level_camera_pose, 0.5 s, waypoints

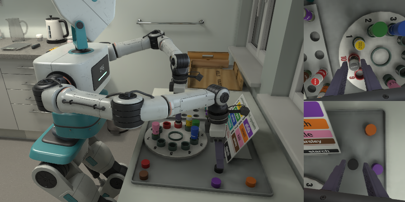R 242 583 695, 15 99 -4, -31 0 -95, 46. L 116 558 987, 0 100 0, -14 0 -99, 35. Base. Camera 642, -1 44 90, 100 1 0
R560646424515599496469500405046 L529640497500600500486500401035 B500500500

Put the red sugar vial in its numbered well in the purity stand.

L528628506500600500486500401041
